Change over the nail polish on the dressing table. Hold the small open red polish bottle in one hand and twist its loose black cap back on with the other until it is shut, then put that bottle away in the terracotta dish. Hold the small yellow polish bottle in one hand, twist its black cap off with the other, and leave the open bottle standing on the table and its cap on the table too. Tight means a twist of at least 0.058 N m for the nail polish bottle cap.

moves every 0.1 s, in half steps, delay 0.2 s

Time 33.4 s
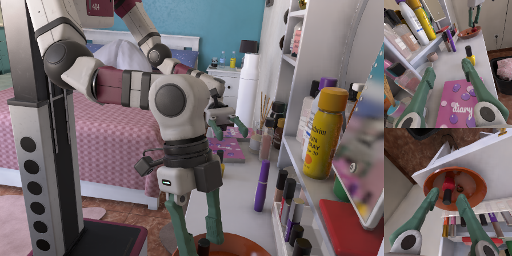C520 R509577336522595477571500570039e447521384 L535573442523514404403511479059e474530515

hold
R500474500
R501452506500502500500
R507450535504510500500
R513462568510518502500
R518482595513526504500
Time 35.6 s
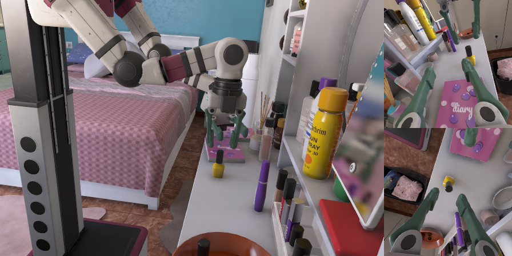C520 R524570417500600499600500500039e465529429 L535573442523514404403511479059e474530515

hold
hold
R499514503500498500500
R499530507500494500500
R499536507
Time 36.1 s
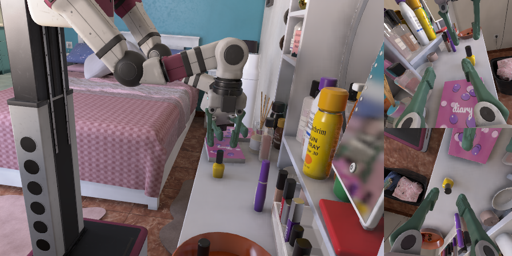C520 R524571417500600500600500500039e465529429 L535573442523514404403511479059e474530515

R499532503
R500526500
R500520500
hold
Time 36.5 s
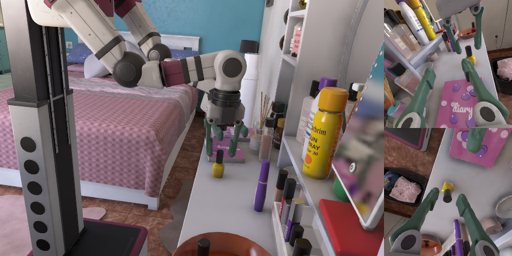C520 R524578418500600500600500502039e464530430 L535573442523514404403511479059e474530515

hold
R500500500500500500460
hold
hold
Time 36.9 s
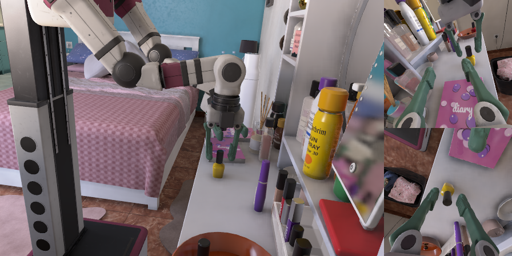C520 R524580418500600500600500502039e464530430 L535573442523514404403511479059e474530515

hold
hold
hold
hold
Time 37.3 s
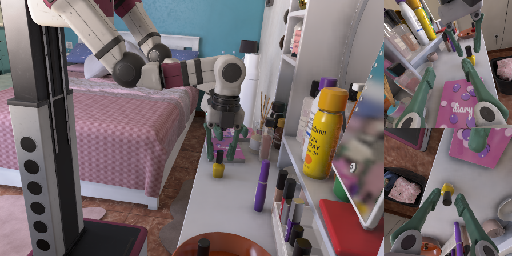C520 R524580418500600500600500502024e464530430 L535573442523514404403511479059e474530515

hold
hold
hold
hold
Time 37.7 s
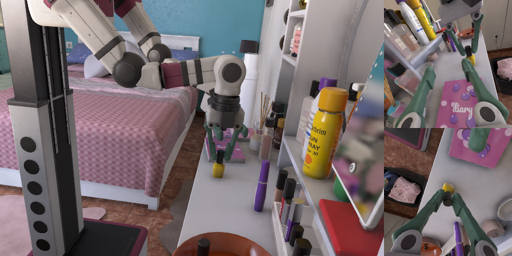C520 R524580418500600500600500502016e464530430 L535573442523514404403511479059e474530515

hold
hold
hold
R499478503
R501458502502504499500
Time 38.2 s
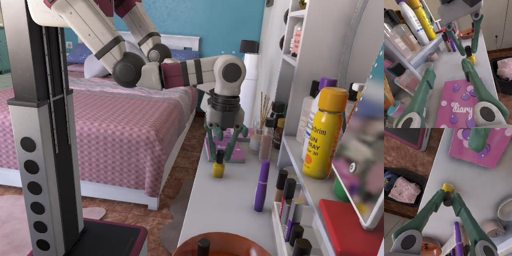C520 R524580418500600500600500502015e464530430 L535573442523514404403511479059e474530515

R506448508504524498500
R512448514504544498500
R516460519505558497500
R519476519508566498500
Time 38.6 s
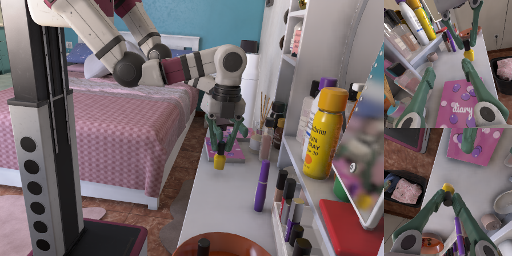C520 R525571419501600501599499490015e466528430 L535573442523514404403511479059e474530515

R519484519508570498500
R517490520508570498500
R518492527511568499500
R518492531511566499500
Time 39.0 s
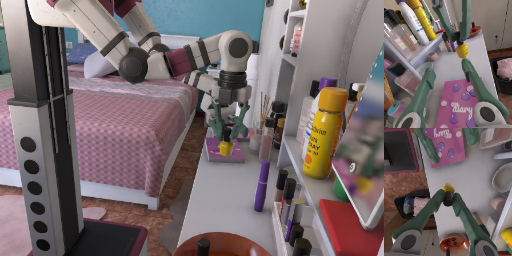C520 R529566423504600505582499443015e468526431 L535573442523514404403511479059e474530515

R518494538509560500500
R514498545507550501500
R510500549504530500500
R505500549502512499500
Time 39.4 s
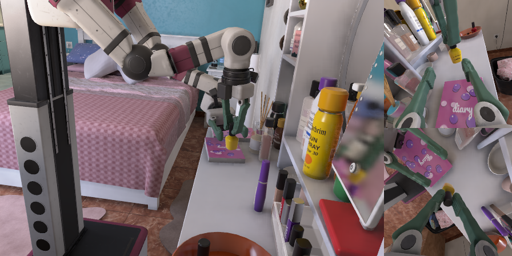C520 R533565431508599510547505412015e470525435 L535573442523514404403511479059e474530515

R502502539502504499500
R501502529 L500500500500500500460
R500500513 L500500500500500500460
L500500500500500500460
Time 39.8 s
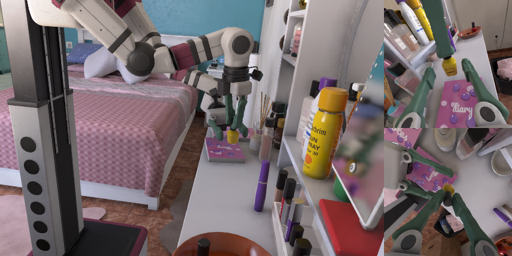C520 R534565440509599510538506408015e470524441 L535573442523514404403511479059e474530515

hold
hold
L500498500500500500460
L500498500500500500460
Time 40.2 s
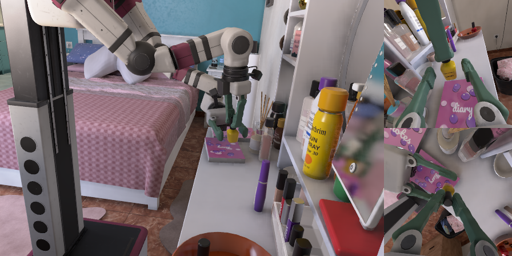C520 R534565441509599511538507408015e470524441 L535573442523514404403511479052e475530515

L498500501500500500461
L501500502500500500500
hold
hold
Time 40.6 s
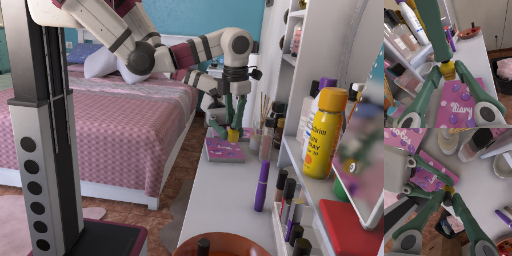C520 R534565441509599511538507408015e470524441 L535573442523514404403510479030e474530515

R498500501498500501500
hold
hold
hold
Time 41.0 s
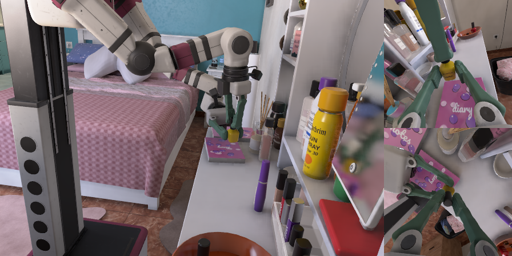C520 R534565442509599510538506408015e470524441 L535573442522514403403510479029e475530515

R499500498498486501500
R499500498497470499500
R499500498495452496500
R497500499495432494500
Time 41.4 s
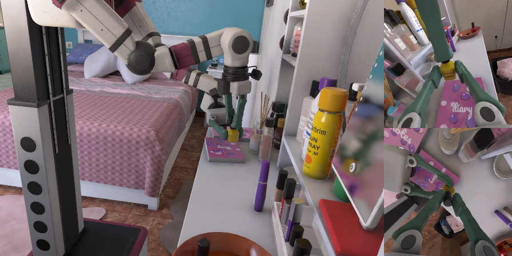C520 R534565442509599510544506410015e470523441 L535573442523514404403510479029e474530515

R497498499493412490500
R499498498491400491500
R499500498491396491500
R499500498491396491500
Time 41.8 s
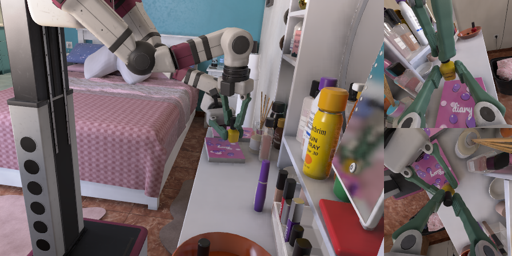C520 R534565442510599510585497447015e470524441 L535573442522514404403510479029e475530515

R499498498491396491500
R499498498491396491500
R499498498490396489500
R502500499490396489500
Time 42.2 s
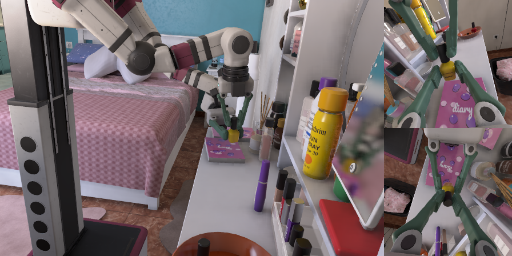C520 R534565441509599511597489523015e470524441 L535573442523514404403510479029e475530515

R502500499488396490500 L498500501
R502498499488396490500
R500498500488396490500
R500498500490394489500
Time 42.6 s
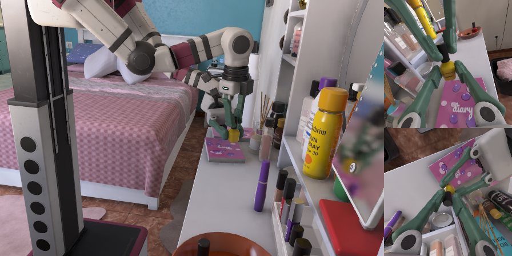C520 R534565441509599511550486585015e470523441 L535573442523514404403510478029e475530515

R501498502490394489500
R501498502489396488500
R501498502492396488500
R501498502492396488500
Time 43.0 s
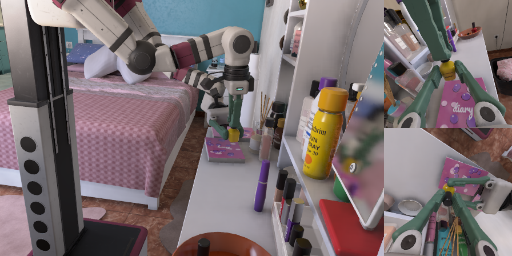C520 R534564441508599510472492596015e470523441 L535573442523514404403510478029e475530515

R501498502492396488500
R499498503493396490500
R499496503491396491500
R499496503490394489500
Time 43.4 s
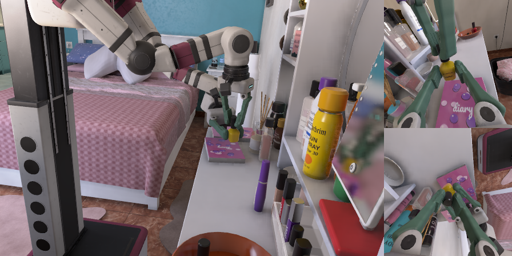C520 R534564441509599510412503548015e470523441 L535573442523514404403510479029e475530515

R499496503493394490500
R496496502493396490500
R498496501491396491500
R498498501491396491500
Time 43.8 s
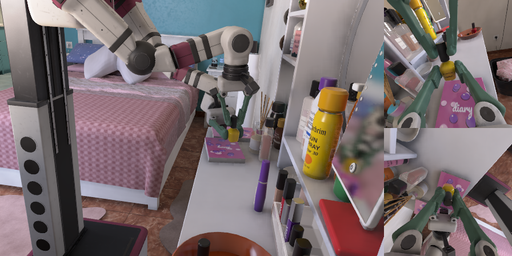C520 R534564441509599510405512471015e470524441 L535573442522513403403510479029e475530516

R498498501492396488500
R499498498492398488500
R499498498493412490500
R500500500495432494500
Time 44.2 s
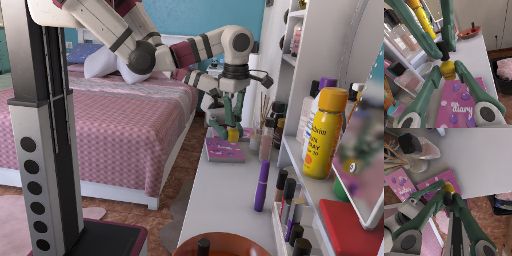C520 R534563441509599510455513412015e470523441 L535573442522514404403510479029e475530515

R500500500496462497500
R500498500499488498500
hold
R498500501500500500500
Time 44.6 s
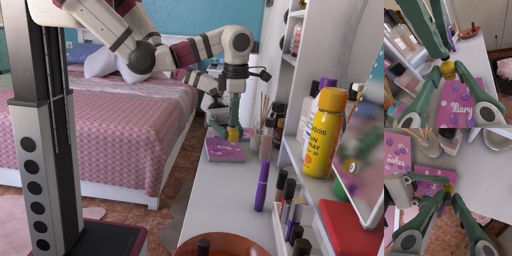C520 R534563441508599510496511401015e470523441 L535573442522514404403510479029e475530515

hold
hold
R498484492500506500500
R495472482501516502500
R490486464501538506500
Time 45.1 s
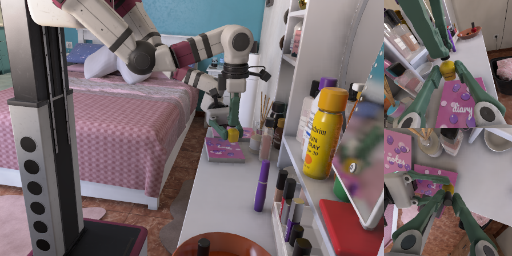C520 R534563441509599510495511401015e470523441 L535573442522514404403510479029e475530515

R488506446500558509500
R486520435501568511500
R485528431501574511500
R482530431500576509500
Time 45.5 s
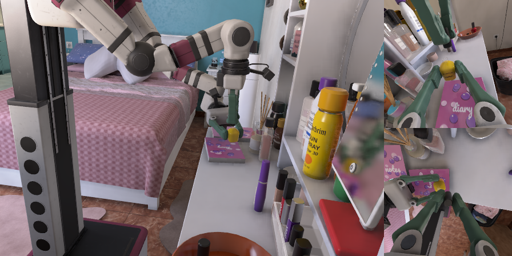C520 R532561432507599508463510408015e470525434 L535573442522514404403510479029e475530515

R478530432497576508500
R477530433497574506500
R478530435497572506500
R478530440497568506500
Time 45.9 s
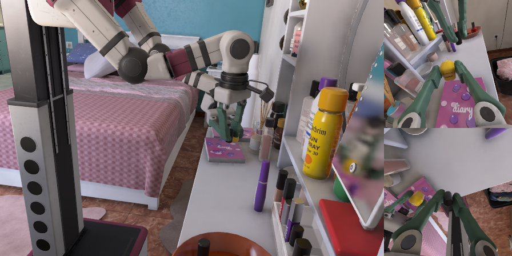C520 R528568417504600505418506443015e466528425 L535573442522514404403510479029e475530515

R479532446496562505500
R480532452497554504500
R481534458497546504500
R483540468496536502500
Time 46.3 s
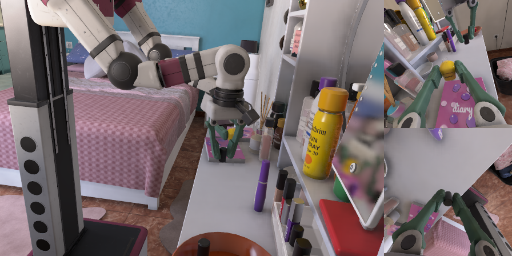C520 R523575404501600502401501490015e463529418 L535573442522514404403510479029e475530515

R489544479497524499500
R494542488498512501500
R498536496500504500500
R501526502
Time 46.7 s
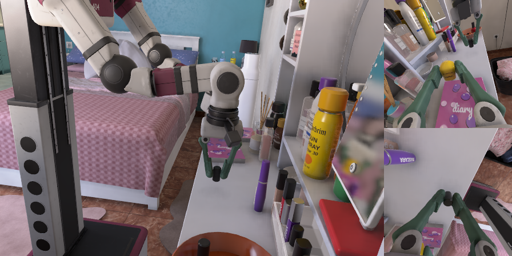C520 R520584398500600500401500513015e461530416 L535573442522514404403510479029e475530515

R501518502499500498523
R500508500
R498502501500500500500
hold
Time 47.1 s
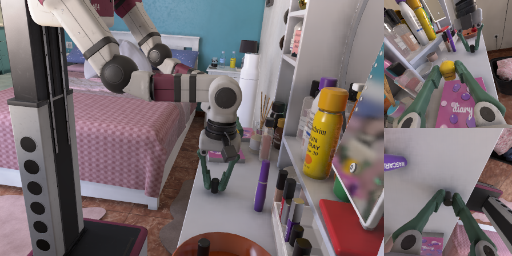C520 R520589398500600500401500514015e462530417 L535573442522514404403510479029e475530515

R500500500
hold
hold
hold
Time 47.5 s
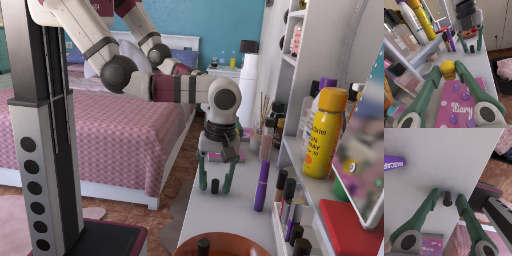C520 R520590398500600500401500514038e461530417 L535573442522514404403510479029e475530515

R500470500
R503442505500504500500
R512432532502524499500
R523430562505548497508
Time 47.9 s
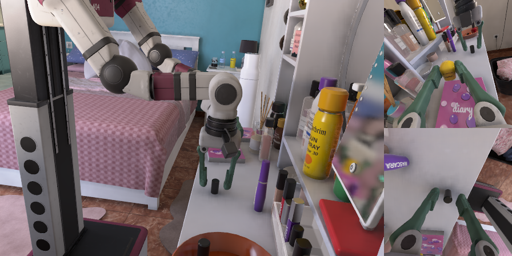C520 R520584398500600500401500516038e461530416 L535573442522514404403510479029e475530515

R530436584507566496500
R533446593508574498500
R533454598511576499500
R531458594511576499500
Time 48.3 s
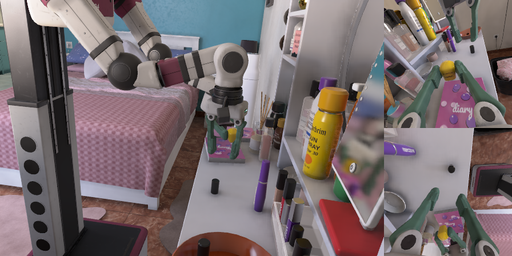C520 R526570415504600504418501558044e465529425 L535573442522514404403510479029e475530515

R526464590512572501500
R523474583510564502500
R518496569507552501500
R514520553507540501500
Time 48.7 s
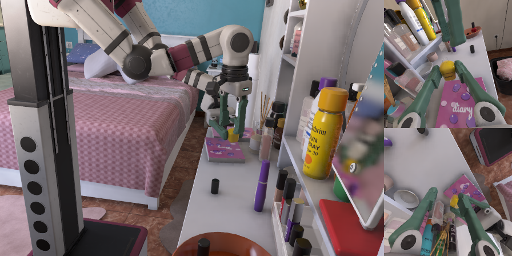C520 R532562434507599508459495591046e470524437 L535573442522514404403510479029e475530515

R509538531504522500500
R506546512
R502540504502500499500
R501528502502500499460
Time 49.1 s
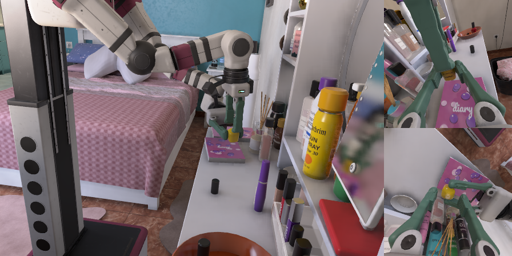C520 R534569442508599510477492597046e470524442 L535573442522514404403510479029e475530515

R500514500500500500460
R500504500500500500460
hold
hold
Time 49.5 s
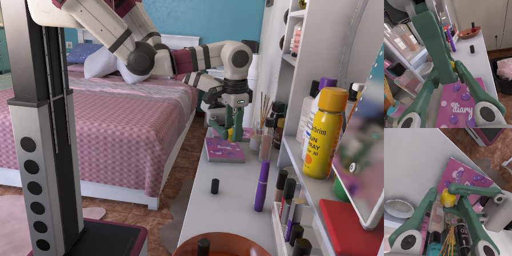C520 R535573442508599510477492597046e469524442 L535573442522514404403510479029e475530515

R499500498500500500460
hold
hold
hold
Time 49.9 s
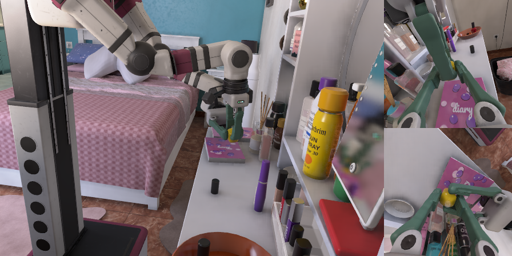C520 R535573442508599510477492597029e469524441 L535573442522514404403510479029e475530515

hold
hold
hold
L501500502500500500530
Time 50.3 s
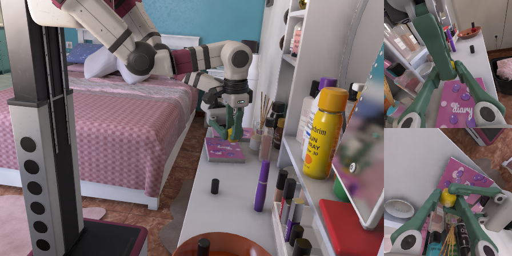C520 R535573442508599510477492597028e469524441 L535573442522514404403510479029e475530515

hold
hold
hold
hold
